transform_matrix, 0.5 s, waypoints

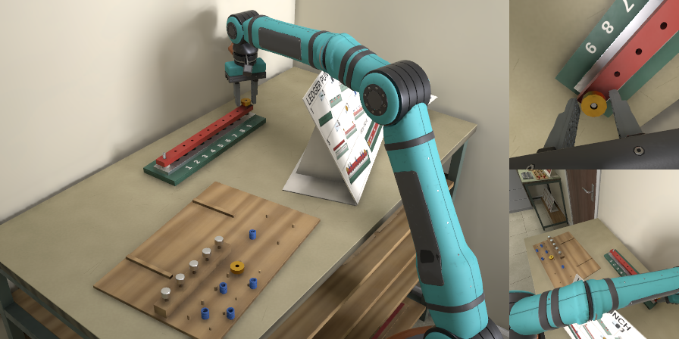R 880 -216 73, -1 0 -100, 54 84 0, 38. Base. Camera -144 1001 878, 53 -65 -55, -78 -63 0
matrix: -0.843 0.537 -0.005 0.880 0.537 0.843 0.002 -0.216 0.006 -0.001 -1.000 0.073; gripper: 0.038
base: 0.000 0.000 0.000

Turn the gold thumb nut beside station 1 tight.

matrix: -0.276 0.961 -0.002 0.880 0.961 0.276 0.002 -0.216 0.003 -0.002 -1.000 0.073; gripper: 0.000
